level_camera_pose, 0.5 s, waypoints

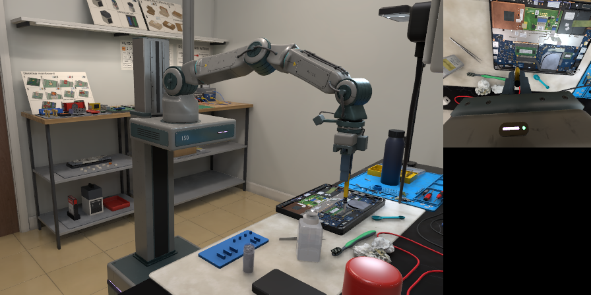R 340 274 873, 1 100 -1, 57 0 82, 10. Base. Camera 409, 1 23 97, 100 -2 0
R585568468501600499557500582010 B500500500

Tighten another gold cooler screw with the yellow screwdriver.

R585569467501600499454502589000
